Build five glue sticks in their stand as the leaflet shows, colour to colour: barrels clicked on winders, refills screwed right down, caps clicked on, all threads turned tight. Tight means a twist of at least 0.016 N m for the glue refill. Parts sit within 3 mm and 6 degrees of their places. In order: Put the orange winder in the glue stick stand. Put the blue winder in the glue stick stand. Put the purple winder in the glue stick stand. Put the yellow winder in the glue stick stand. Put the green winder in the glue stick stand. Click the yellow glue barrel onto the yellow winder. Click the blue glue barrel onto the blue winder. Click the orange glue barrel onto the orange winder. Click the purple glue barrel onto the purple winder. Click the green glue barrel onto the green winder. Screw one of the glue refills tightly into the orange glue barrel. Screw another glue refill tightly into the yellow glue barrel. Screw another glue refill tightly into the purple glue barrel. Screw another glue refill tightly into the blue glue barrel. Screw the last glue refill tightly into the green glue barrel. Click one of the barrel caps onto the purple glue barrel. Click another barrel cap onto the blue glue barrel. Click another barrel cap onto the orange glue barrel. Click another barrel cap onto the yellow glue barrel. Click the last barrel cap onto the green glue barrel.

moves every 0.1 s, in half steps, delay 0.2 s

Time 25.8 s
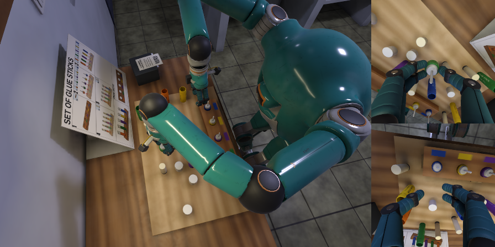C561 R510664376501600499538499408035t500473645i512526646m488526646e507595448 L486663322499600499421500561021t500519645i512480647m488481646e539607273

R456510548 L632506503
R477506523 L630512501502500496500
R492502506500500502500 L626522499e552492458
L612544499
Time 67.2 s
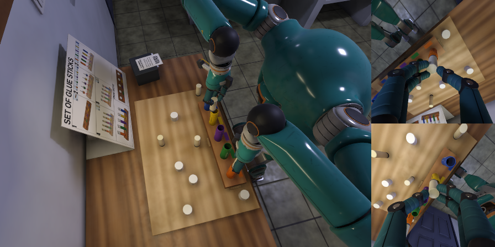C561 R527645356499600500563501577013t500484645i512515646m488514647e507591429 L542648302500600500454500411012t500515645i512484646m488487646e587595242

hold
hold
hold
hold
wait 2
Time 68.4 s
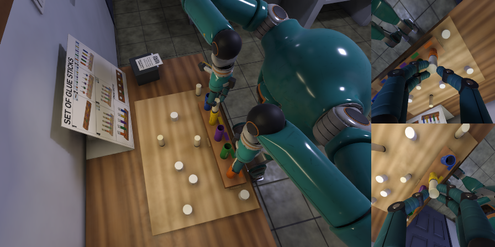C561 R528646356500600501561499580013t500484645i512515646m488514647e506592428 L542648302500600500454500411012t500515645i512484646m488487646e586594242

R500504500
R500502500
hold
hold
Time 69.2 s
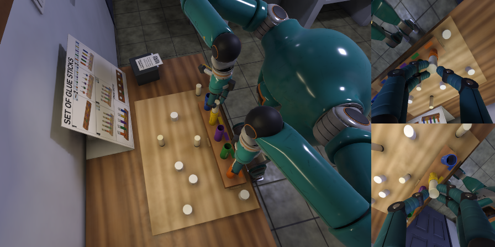C561 R528650356500600501561499580013t500484645i512515646m488514647e506593428 L542650302502600502454503411012t500515645i512484646m488487646e586595242

R500532502 L502530500
R500518502500508502500 L500516500500506500500
R500508500500546500500e506484502 L500508500500546500500
R500504500500588500500 L500506502498588500500
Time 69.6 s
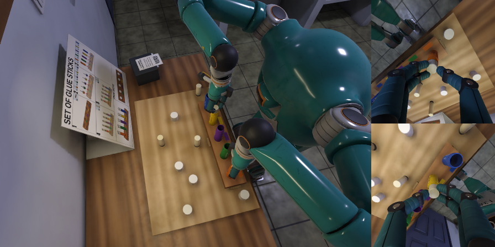C561 R528658356500600501562500578013t500484645i512515646m488514647e504598427 L542658302503600503452504412012t500515645i512484646m488487646e586598241

R498504500500608500500 L500506502498608500500
R498504500500612498500e510478500 L498504502500612500500
R500504500502612498500 L500504500500612500500
R500504500502612498500e512474502 L502506500498612500500e490500502
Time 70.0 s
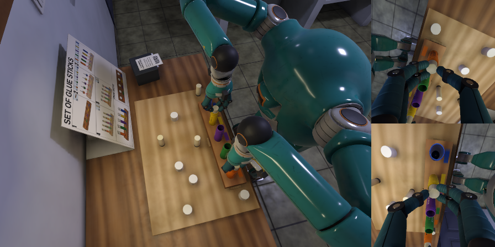C561 R528658356500600500596500527013t500484645i512515646m488514647e505594428 L542658302504600501410504457012t500515645i512484646m488487646e584599241

R500504500500612498500 L502504502498614500500
R500504502500610498500e512476502 L502504502498612500500
R500504502502612498500 L502506500498612500500
R500504500502612498500e516470497 L502504498500612500500
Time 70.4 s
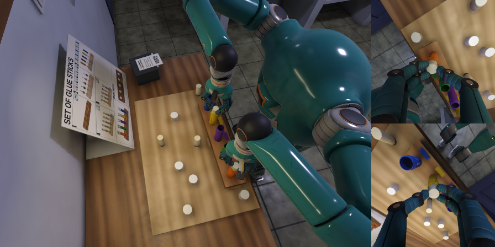C561 R528658356500600500584500447013t500484645i512515646m488514647e508588428 L542658303503600497408504538012t500515645i512484646m488487646e582599242

R502504500502612498500 L502504498500612500500
R500504500502612500500 L502506498500612500500
R500504500500612500500e520470495 L502506498498612500500e508502498
R502504498500612498500 L500504498498612502500
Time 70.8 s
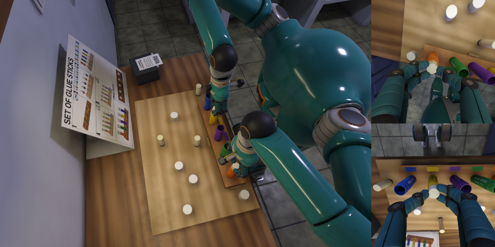C561 R528658356500600500517500401013t500484645i512515646m488514647e511582428 L542658302500600496467504594012t500515644i512484646m488487646e582601241

R502504500500612498500e522468493 L500504498500612502500t500488496i500513495
R500504500502610498500e512482496 L500506496500612500500
R500504500502610498500e504496496 L500506496498612500500
R500504500500612500500e500502498 L500504498498612500500
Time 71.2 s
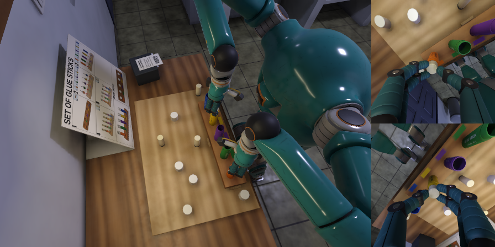C561 R528658356500600499438499422013t500484645i512515646m488514647e515576427 L542658302497600497548504588012t500515645i512484646m488487646e584601240

R500504498500612500500e498502498 L500504498500614500500
R500504498502612498500e500500496 L498506498500612500500
R500504498502612498500e498504498 L498506496500612502500
R500504500502610500500 L498504498500612502500
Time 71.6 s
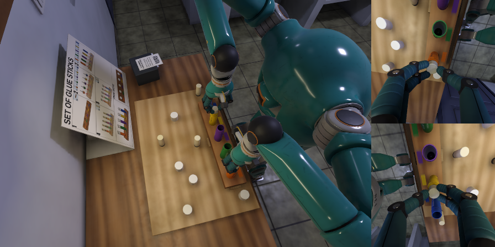C561 R528658356499600499400499494013t500484645i512515646m488514647e516575426 L543658302496600500597504523012t500515645i512484646m488487646e587602239

R500504500500610500500 L498504498498612500500
R500504498500604500500 L498506498498604500500e498502500
R500504500500566498500 L498504500500566500500
R500504500500524498500 L498504500500524500500
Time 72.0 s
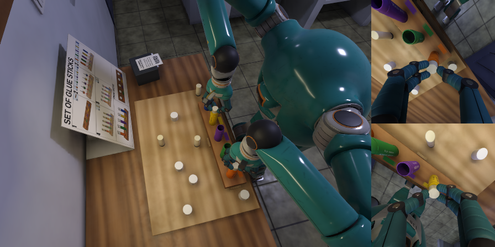C561 R528658356499600500428500569013t500484645i512515646m488514647e517573426 L542659301497600503583504444012t500515645i512484646m488487646e588604239

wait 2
R500502500t500510496i500492497m500491496 L500502500t500491496i500510496m500505498
Rt500503499i500497499m500497499 Lt500497499i500503499m500502500
Rt500499500i500501500m500501500 Lt500501500i500499500m500499500
Rt500498500i500502500m500502500 Lt500502500i500498500m500498500
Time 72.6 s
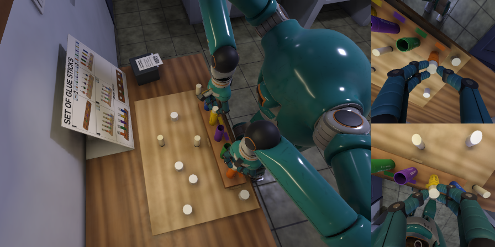C561 R528658356500600500443500582014t500484645i512515646m488514647e519571425 L542659301498600504570504429013t500515645i512484646m488487646e588604239

Rt500497500i500504500m500503500 Lt500503500i500497500m500497500
R500500500500492500500t500496500i500505500m500504500 L500500500500494500500t500504500i500496500m500495500
R500498500500452500500t500494500i500506500m500508500 L500498500500454498500t500506500i500494500m500492500
R500496500500408502500t500496500i500504500m500506500e480524507 L502498502500412498500i500496500
R498496502498388502500m500504500 L502498504498394498500i500499501
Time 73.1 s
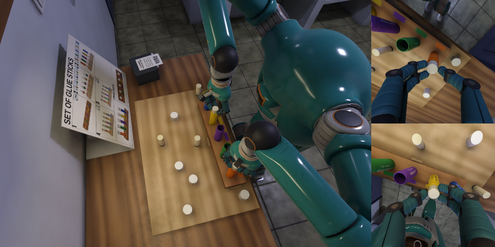C561 R528659356500600500441500580020t500480645i512518646m488517647e519571425 L542659301498600504571504430019t500519645i512481646m488484646e588604239

R500498502498386500500m500501500e478530509 L500498502500392498500m500498501
R500498502500384500500 L500498502500390498500
R500496500500384502500 L500498502500390496500t500500501
R500498500500386500500e482528505 L500500502502390496500e492492504
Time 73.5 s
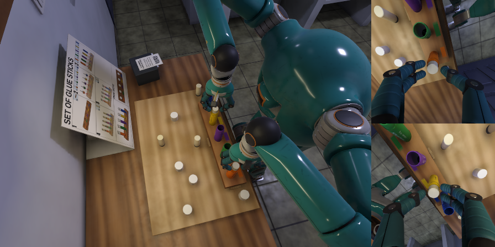C561 R528658356500600499401500517029t500476645i512522646m488523647e514577427 L542658302498600501600503495029t500524645i512477647m488478646e586603239

R498498500500386500500 L498500502502390498500
R498498500498386500500 L498498502502390498500
R498500502498386500500e486528505 L498500502502392498500
R498500502500384502500 L498500500500390500500
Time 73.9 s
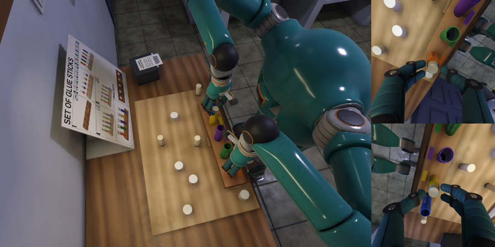C561 R528657356500600500424500435029t500476645i512522646m488523647e510584428 L542658302499600500570501571029t500524646i512478647m488477647e584602240

R500500500500386502500 L500500500500390500500e504490502
R500500500500384500500 L500500500500390500500
R498500500498386500500e490526498 L498500500502392500500
R496500498498384502500 L498500500502390500500
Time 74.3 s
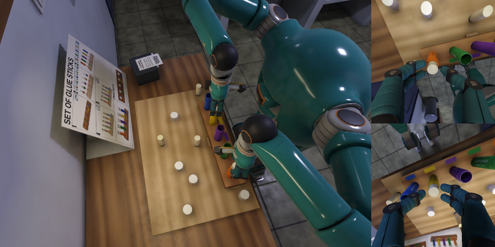C561 R528657356500600500501500400029t500476645i512522646m488523647e507590428 L542658302500600500495500600029t500524646i512478647m488477647e584601240

R498502498500386502500 L498500498500390500500
R500502498500386502500e492524494 L498500498500390500500
R500500498500384500500 L500500498500390500500e504492502
R500500500500384500500 L500500498502392498500
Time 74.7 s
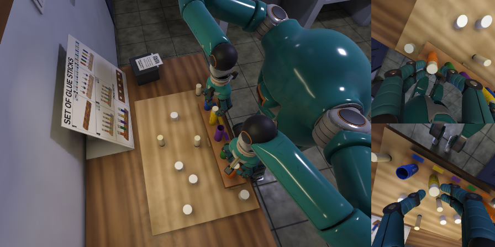C561 R528657356500600500577500436029t500476645i512522646m488523647e504597428 L542658302500600500423500564029t500524646i512478647m488477647e585600241

R500500500500384502500e494520494 L500500498502390500500
R500500498498386502500 L500502498500390500500
R500500498498386500500 L500500500500390500500
R500502500500386500500e494524494 L502502500502392498500
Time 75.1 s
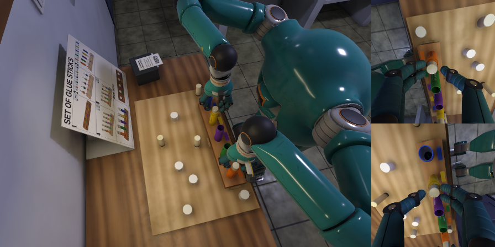C561 R528657356500600500598500518029t500476645i512522646m488523647e503602427 L542658302500600500401500486029t500524646i512478647m488477647e586599241

R500500498500384502500 L502500500502390500500
R502500498500384502500 L502498498500390500500
R502500500500392502500e496518494 L500498500500390500500e504490502
R500500500500434500500 L500500500502390500500
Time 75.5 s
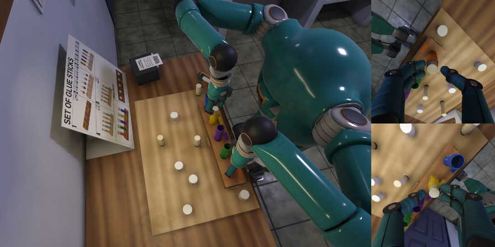C561 R528657356500600500540500592029t500476645i512522646m488523647e501609425 L542658302500600500453500412029t500524646i512478647m488477647e586598241

R500500500500476500500 L502500500502398500500
L502500500502436498500
L500502500500478498500
hold
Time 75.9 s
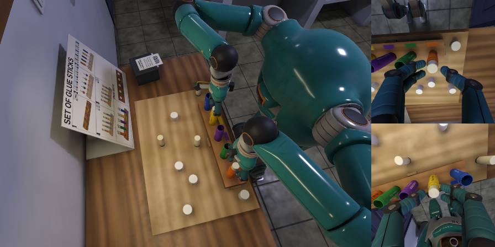C561 R528657356500600500500500600029t500476645i512522646m488523647e501610425 L542658302499600500521500402029t500524646i512478647m488477647e587597241

L500500500
Rt500504500i500496500m500496500 Lt500495500i500505500m500505500
R502500500500504500500t500505500m500495500 L500500498500502500500t500494500i500506500m500506500
R502500498500506500500i500496500m500495500 L498500498500504500500t500494500
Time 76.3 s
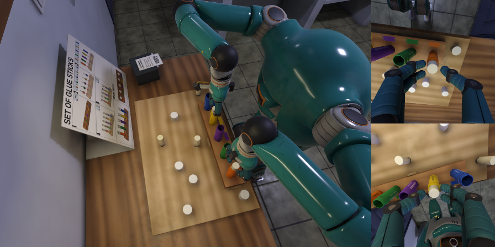C561 R528657356500600500500500600029t500476645i512522646m488523647e501610425 L542658302500600500530500405029t500524646i512478647m488477647e586597241

Rt500505500i500496500m500495500 L498500500500504500500t500494500i500506500m500506500
Rt500505500i500496500m500495500 L500500500t500494500i500506500m500506500
Ri500496500m500495500 Lt500499500i500501500m500506500
R500500500500508500500t500499500i500495500m500499500 L500500500500508500500t500497499i500503499m500502499
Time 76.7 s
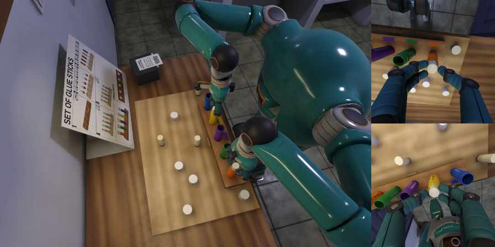C561 R528657355500600500503500600019t500481645i512518646m488518647e501610425 L542658301500600500528500404017t500518646i512483647m488483647e586597241

R500500500500548500500t500503499i500498500m500497499 L500502500500546502500t500491496i500507497m500505497
R498502500500590498500t500509496i500495498m500493497e504482504 L498502500500588502500t500485494i500511496m500508496
R498504502500610498500t500516494i500492497m500489496 L498502500500606500500t500483493i500513495m500510496
R498504502500612500500t500516493i500490495m500488495 L498502500498608500500t500483493i500514495m500511496e496500500
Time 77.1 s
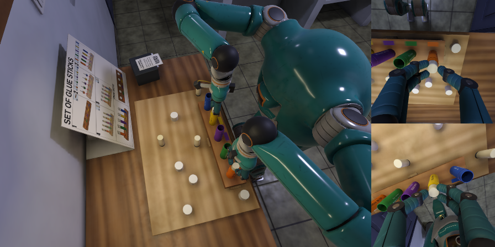C561 R528657355500600500518500598016t500482646i512515647m488516647e501609425 L542658301500600500513500401015t500517646i512484647m488486647e587598241

R500504500500612500500t500515494i500490496 L498502500498610500500
R500502500502614498500e506476504 L498504500498610500500
R500502502502614498500 L498504500500610500500e498504500
R500504502500614498500 L500504502500610500500
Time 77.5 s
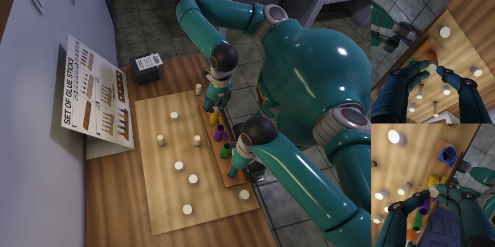C561 R528658355500600500590500543013t500485645i512515646m488515646e502603426 L541658301500600500429500429013t500515646i512484647m488486646e585599241

R502504502500614498500 L500504502500610502500
R500504502500614498500e508476504 L500504502500610502500
R500504500502614498500 L500504500500610500500
R502504500502612498500 L500504500498610500500
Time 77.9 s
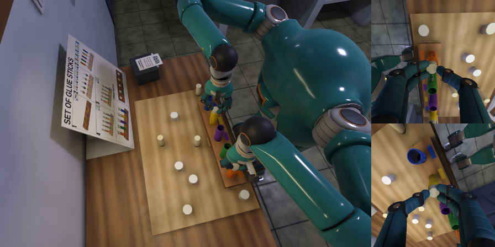C561 R528658356500600500595500469013t500485645i512515646m488515646e503600427 L541659302500600500400500494013t500515646i512484647m488486646e585600241

R502504500500614498500e510476502 L500504500498610502500
R502504500500614500500 L500504502500610502500e502500500
R502504500502614500500 L502504502500610500500
R502504500500614498500 L502504500500612500500
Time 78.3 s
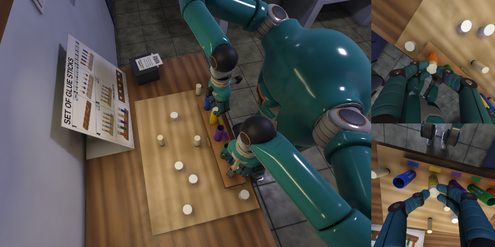C561 R528658356500600500539500408013t500485645i512515646m488515646e505594428 L541659302500600500428500570013t500515646i512484647m488486646e584601240

R502504500500612498500e512474502 L500504500500610500500
R502504500500614498500 L500504500498610500500
R502504498502614498500 L502504500500610500500
R500504498502614500500e516470495 L502506498500612500500e504502498
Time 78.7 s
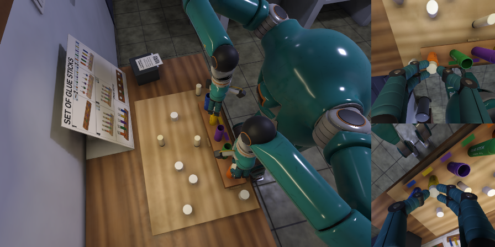C561 R529658356500600500456500410013t500485645i512515646m488515646e508588428 L542659302500600500504500600013t500515646i512484647m488486646e584601240

R500504498500612500500 L502506498500610500500
R502504498500612500500e518470495 L502504500500608500500
R500506498502612498500 L500504498500610500500
R500506498502614498500e522468491 L500504498500610500500
